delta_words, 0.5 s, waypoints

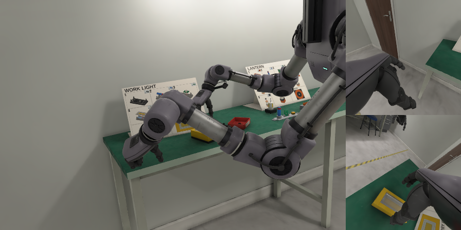R 106 386 1272, 1 100 1, -80 1 -61, 89, tips 15 -5 124, 25 99 125, 5 99 125, -11 41 65, -27 38 59. L -124 350 784, 12 86 50, 99 -5 -16, 58, tips 15 3 124, 25 -95 126, 5 -44 74, -11 -40 66, -27 -38 59. Base. Camera 493, -3 27 96, 99 10 0

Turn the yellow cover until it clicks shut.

R right 50 up 55 near 26 open 1t500499500i500500500m500501500r500500500l500500500 L right 1 open 1t500500500i500500500m500500500r500500500l500500500 B500500500
